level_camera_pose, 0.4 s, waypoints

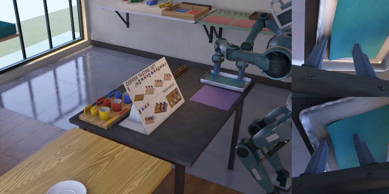R 633 969 2093, -9 98 -15, -52 -18 -83, 46. L 489 969 2189, -10 98 -17, -52 -20 -83, 46. Base. Camera 1007, 0 47 88, 100 0 0
R658742773491598485448482417046 L622742797490598483448480417046 B500500500

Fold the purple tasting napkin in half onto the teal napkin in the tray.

R657734771495599491447489416046 L621734795493599489447487416046
